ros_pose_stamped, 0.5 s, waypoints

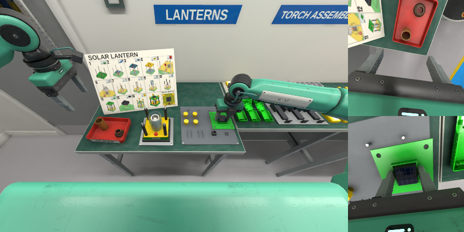R 497 -253 24, 0 0 -100, -1 -100 0, 49. L 446 361 216, 1 0 -100, -100 -1 -1, 90. Base. Head 0 52. Camera 129 0 514, 61 0 -79, 0 -100 0
right_pose: {position: {x: 0.4973, y: -0.2531, z: 0.0237}, orientation: {x: -1.000, y: 0.004, z: -0.001, w: 0.000}}
right_gripper: {position: 0.0488}
left_pose: {position: {x: 0.4461, y: 0.3608, z: 0.2164}, orientation: {x: -0.711, y: 0.703, z: -0.003, w: 0.004}}
left_gripper: {position: 0.0899}
base: {forward: 0.0000, left: 0.0000, turn_left: 0.000}
head: {pan: 0.001, tilt: 0.906}

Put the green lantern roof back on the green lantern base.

right_pose: {position: {x: 0.4969, y: -0.2464, z: 0.1417}, orientation: {x: -1.000, y: 0.004, z: -0.001, w: 0.001}}
right_gripper: {position: 0.0389}
left_pose: {position: {x: 0.4460, y: 0.3608, z: 0.2164}, orientation: {x: -0.711, y: 0.703, z: -0.003, w: 0.004}}
